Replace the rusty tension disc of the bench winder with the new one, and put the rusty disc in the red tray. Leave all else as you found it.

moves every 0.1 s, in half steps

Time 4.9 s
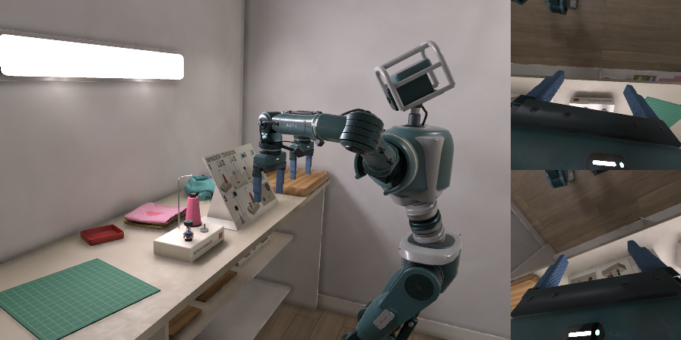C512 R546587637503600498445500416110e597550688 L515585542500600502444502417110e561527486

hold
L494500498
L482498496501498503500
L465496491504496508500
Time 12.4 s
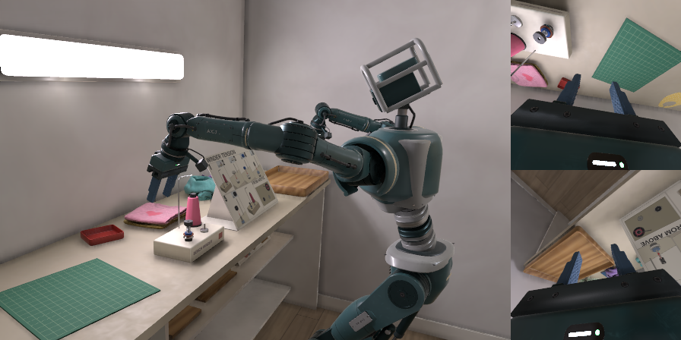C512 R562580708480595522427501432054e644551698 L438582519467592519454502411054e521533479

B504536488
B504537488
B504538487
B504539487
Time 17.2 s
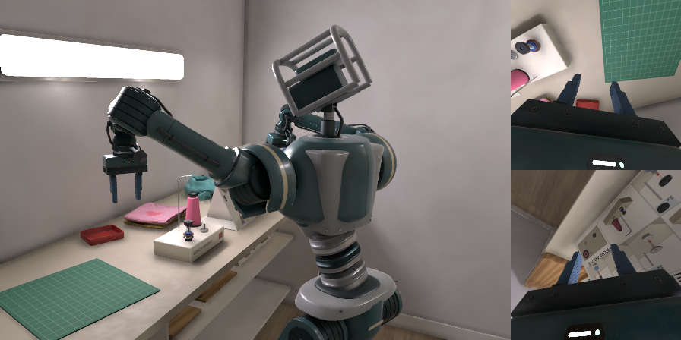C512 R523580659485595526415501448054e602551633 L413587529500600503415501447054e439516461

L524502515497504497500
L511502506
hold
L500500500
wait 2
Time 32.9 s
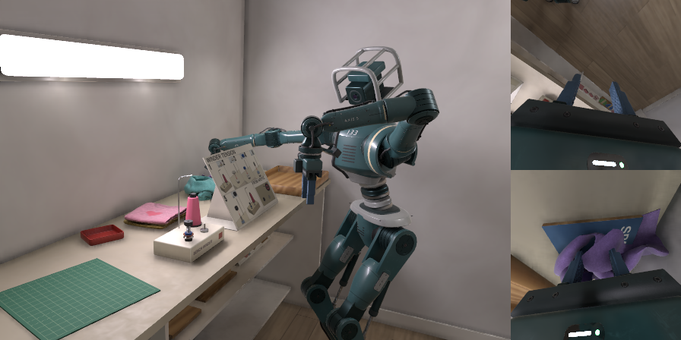C512 R457631781509594533404500527042e524568753 L543588545499600502511502401054e614514538

R500500500500500500496
hold
R500500500500500500496
hold
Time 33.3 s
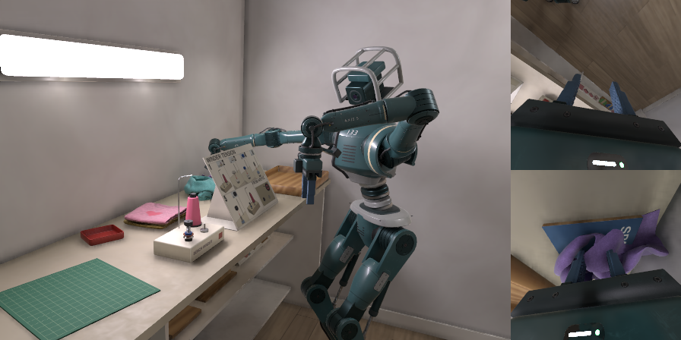C512 R457631781509594533404500527034e524568753 L543588545499600502511502401054e614514538

R500500500500500500496
hold
R500500500500500500496
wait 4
R500496500
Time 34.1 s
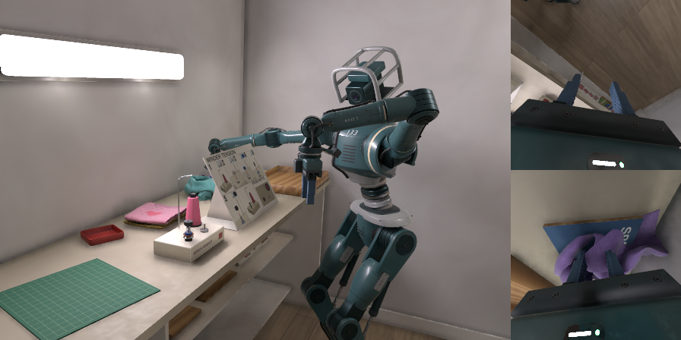C512 R457631781509594533404500526031e524568753 L543588545499600502511502401054e614514538

R500490500
R500486500
R500484500
R502482501
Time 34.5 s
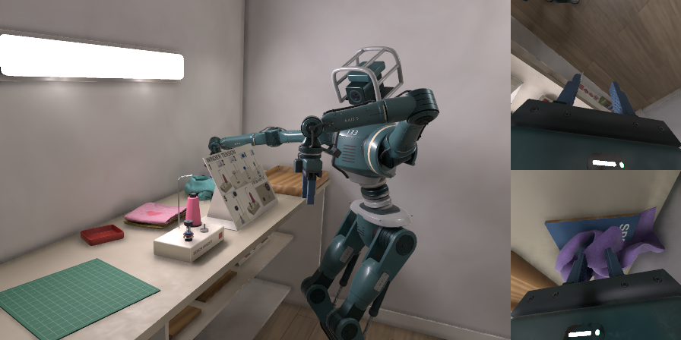C512 R457628781509594533404500526031e524567753 L543588545499600502511502401054e614514538

R503482499
R501482498
R498484499
R499488502
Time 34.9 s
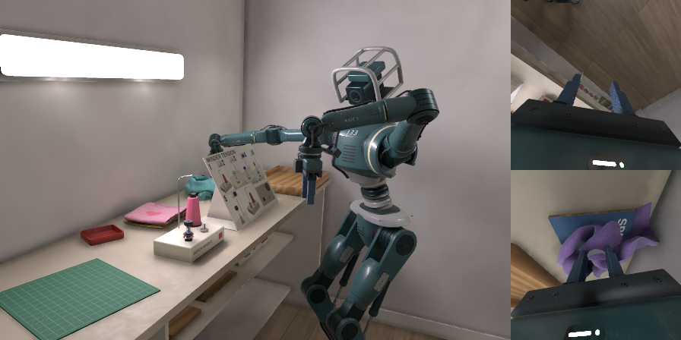C512 R457625781509594533404500526031e525565755 L543588545499600502511502401054e614514538

R500490500
hold
hold
hold
R501498498
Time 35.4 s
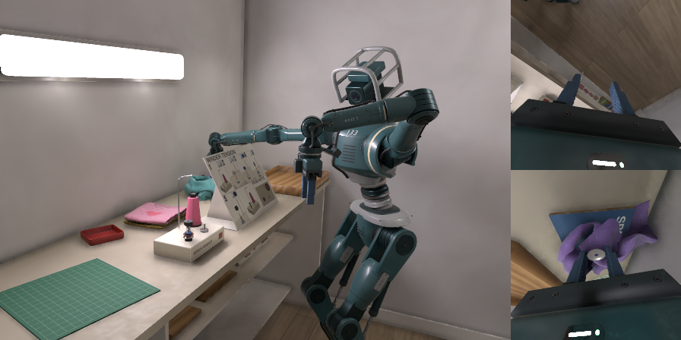C512 R457623781509594533404500527031e525565755 L543588545499600502511502401054e614514538

R502494494500498500500
R505488491500496500500
R506482489500496500500
R510474484498494499500
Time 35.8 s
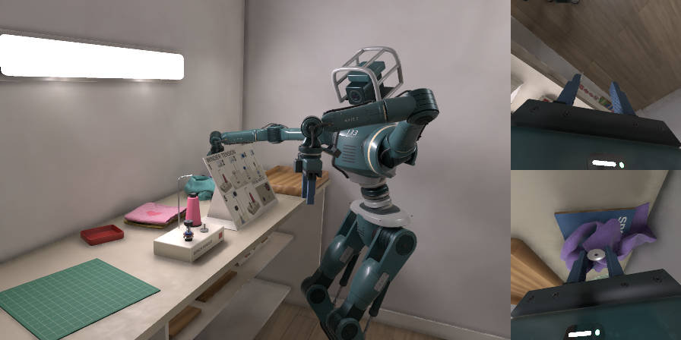C512 R458621779509594533403500524031e527564758 L543588545499600502511502401054e614514538

R512466479498492499500
R515458476500490500500
R518456475500488500500
R525464477500482500500
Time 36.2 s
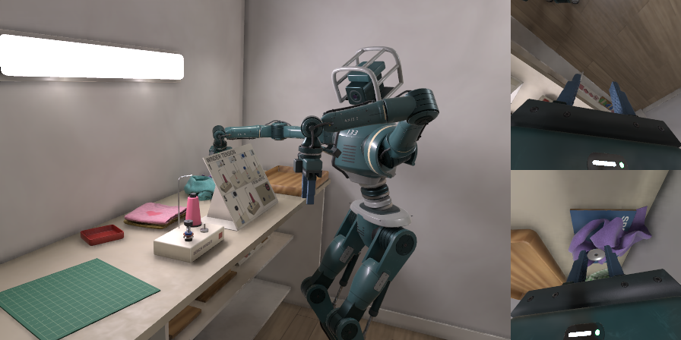C512 R461612774506594534401500517031e531560764 L543588545499600502511502401054e614514538

R532476482500474500500
R537482486499470497500
R537482486499468497500
R535482485500468500500
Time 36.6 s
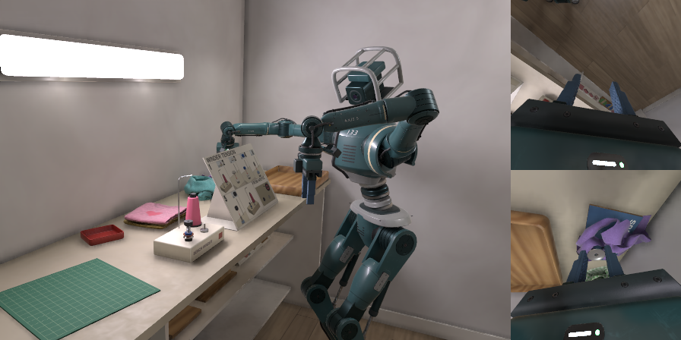C512 R469608771499594534400501495031e541559772 L543588545499600502511502401054e614514538

R535482485500468500500
R537482486498470499500
R537482486499470497500
R537484486501468498500
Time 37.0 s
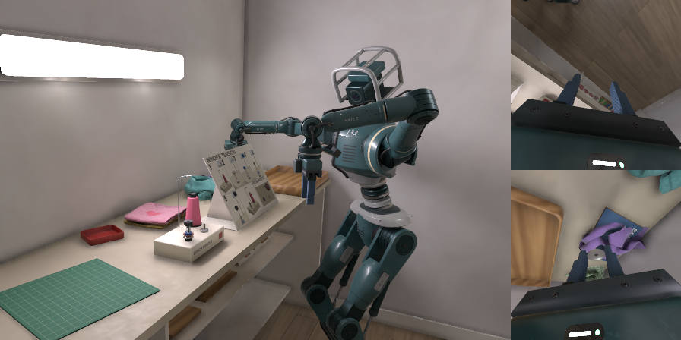C512 R477604768491594533404500472031e550557779 L543588545499600502511502401054e614514538

R535486485500468500500
R538488484500468500500
R541488481500468500500
R541490481498470499500
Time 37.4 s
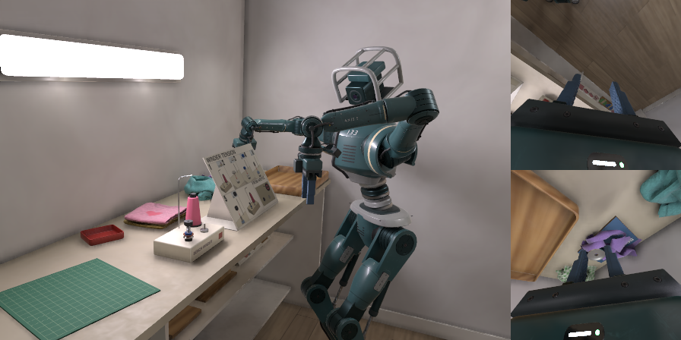C512 R486601765483594530414500449031e560557784 L543588545499600502511502401054e614514538

R542490484499470497500e545504516
R542490485501468498500e546506515
R540492485500468500500e546504515
R540492483500468500500e546502513
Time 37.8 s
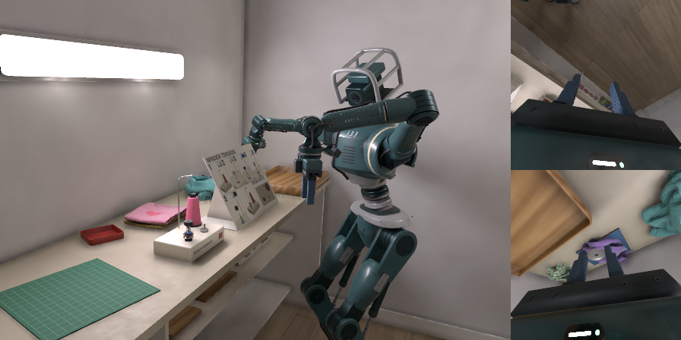C512 R495599761476594525428501430031e570557787 L543588545499600502511502401054e614515538

R543492482500470500500e546502513
R544490480498470499500e547502511
R544490480498468499500e549504507
R545492482501468498500e550506503
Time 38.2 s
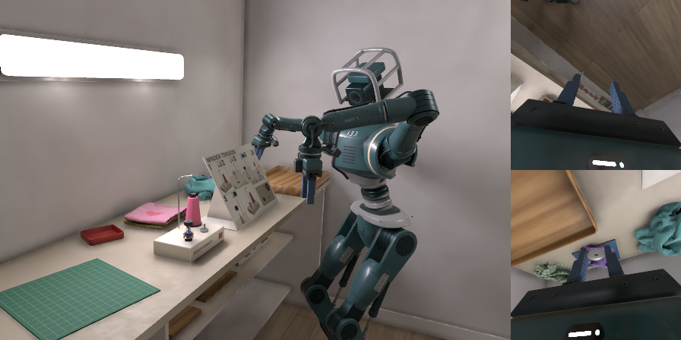C512 R504596757471594518447500415031e581558789 L543588545499600502511502401054e614515538

R543492482501468498500e547506505
R541490481500468500500e547508500
R543490482500468500500
R540490483500470500500
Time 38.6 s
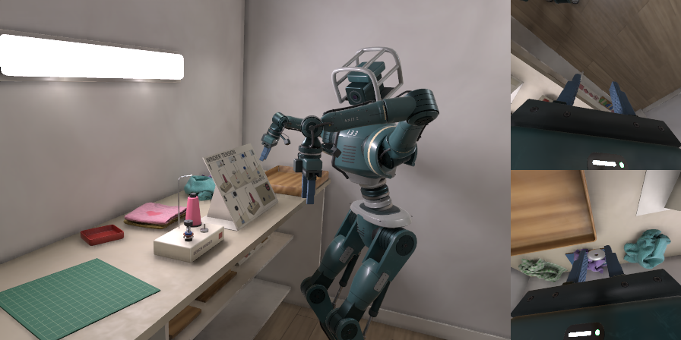C512 R513594754468594512469501405031e591560790 L543587545499600502511502401054e614514538

R537492486500472500500
R533494486498476499500
R529494489499480497500
R522496491501484498500
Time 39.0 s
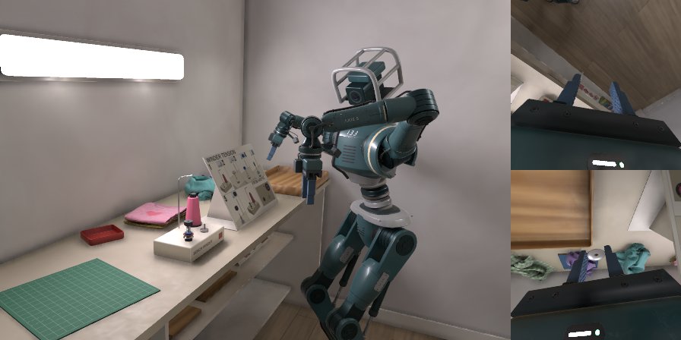C512 R520593751466594505487501401031e600561789 L543588545499600502511502401054e614514538

R517498494500488500500
R512498496500492500500
R508498496500494500500
R503500499
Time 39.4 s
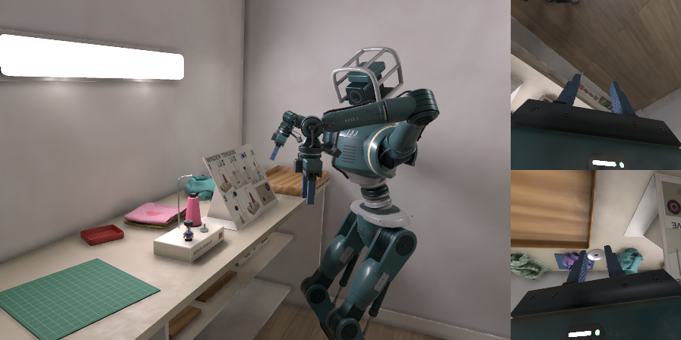C512 R523592750466594503494501400031e603562788 L543588545499600502511502401054e614514538

hold
hold
hold
B500502498
B501504496
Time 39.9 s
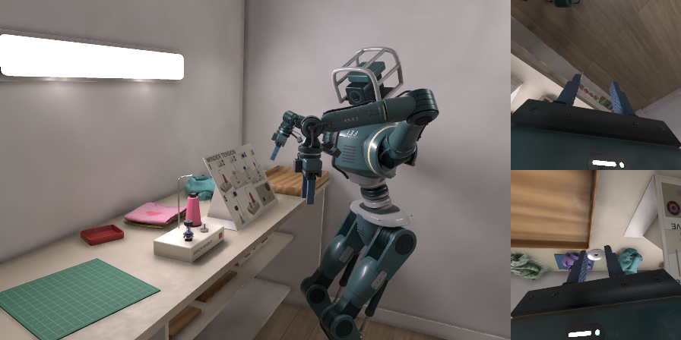C512 R524592750466594503494501400031e603562788 L542588545499600502510502401054e614514538

B501507494
B501509492
B501511489
B502512487
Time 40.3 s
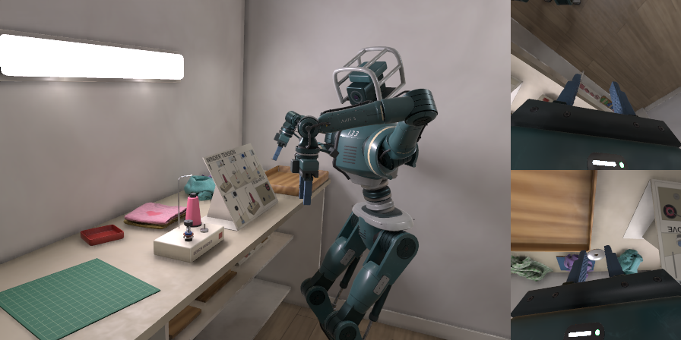C512 R527592748466594504491501400031e607562785 L540588543499600502508502400054e611514534

B502514486
B502517484
B502519482
B503520480
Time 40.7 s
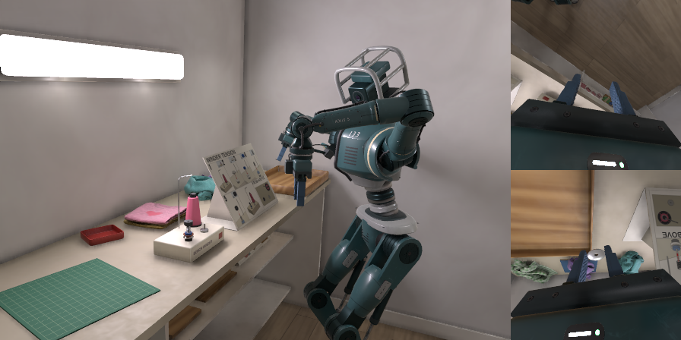C512 R533592745466594505486501401031e614562778 L535588540499600502503502400054e606514527

B503522478
B503524476
B504526475
B504528474
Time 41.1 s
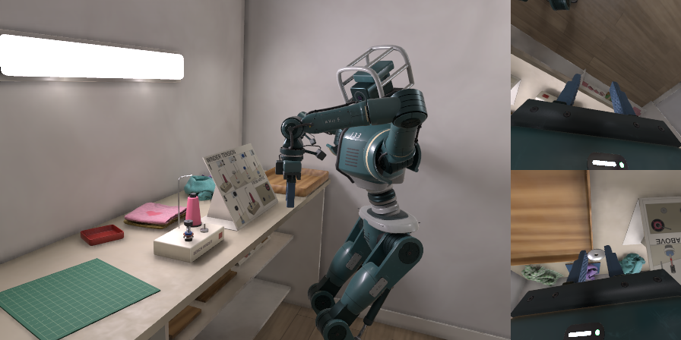C512 R540592741467594508479501402031e624562768 L528588535499600502495502400054e598514518

B504530471
B504530470
B505531469
B505533468
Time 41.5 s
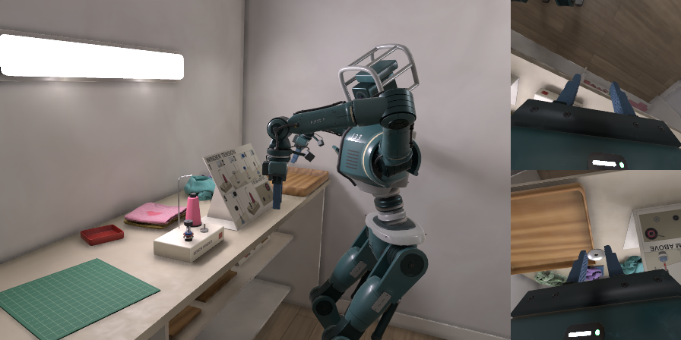C512 R550592734468594511470501405031e635562754 L518587531500600502486502401054e587514508

B505535466
B505535465
B506537464
B506538463
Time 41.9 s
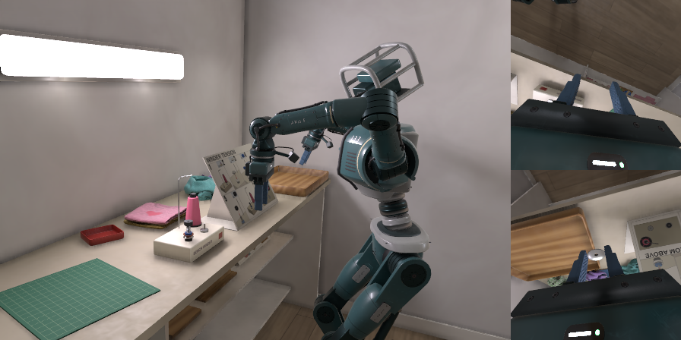C512 R560592725469594514460501408031e646562736 L507587526500600502476502403054e573514496

B506538463
B506539462
B506540461
B506539461
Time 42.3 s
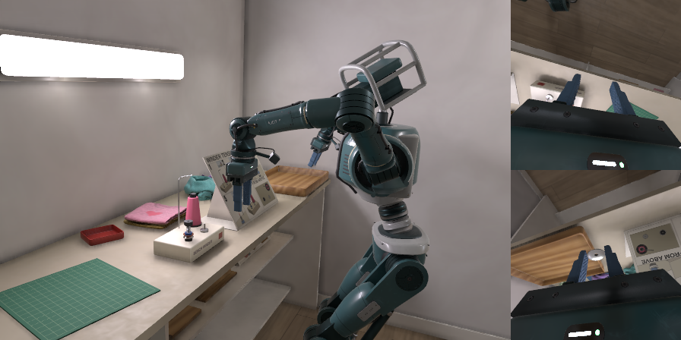C512 R569592714471594518450501413031e657562715 L494588523500600502465502406054e556514485

B506540460
B506540461
B506540461
B506541460
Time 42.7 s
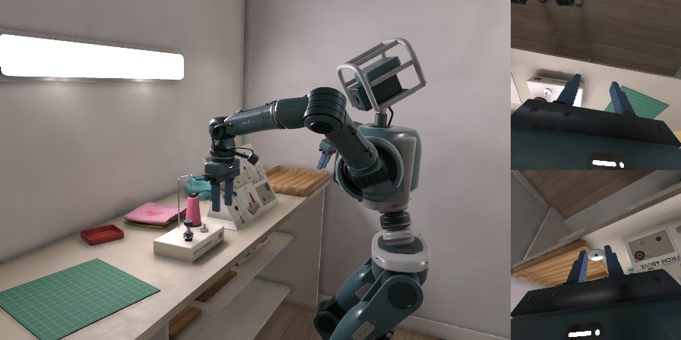C512 R578592702473594521440501420031e665562692 L480588521500600502454502411054e538514476

B506541459
B506541460
B506540461
B506540461
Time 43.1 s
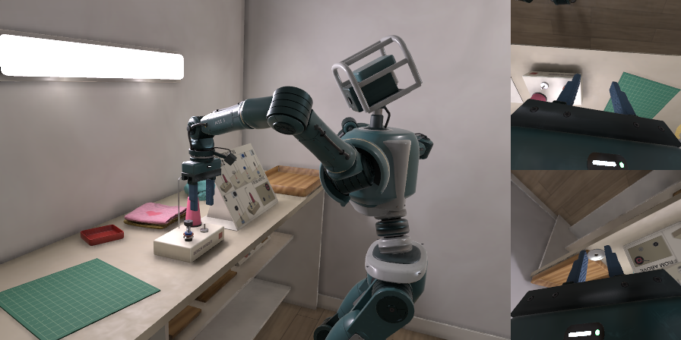C512 R585592689476594524431501428031e670562668 L466588521501600502443502418054e518514469

B506539462
B506538463
B506537464
B506536464
